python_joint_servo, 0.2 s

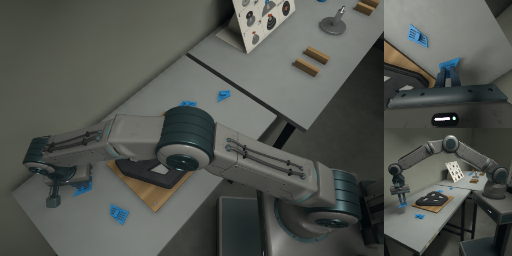R joints 7 55 7 63 -6 63 -102, 718 -48 89, 0 0 -100, 98 20 0, 11. Torso joints 523. Base. Camera 367 167 843, 3 -49 -87, -100 -5 -1
arm.servo_j([0.130, 0.958, 0.115, 1.099, -0.108, 1.091, -1.781])
arm.gripper.move(0.011)
torso.move(0.523)
base.move(0.000, 0.000, 0.000)

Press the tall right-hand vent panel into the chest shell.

arm.servo_j([0.109, 0.830, -0.012, 1.329, 0.001, 0.991, -1.466])
arm.gripper.move(0.000)
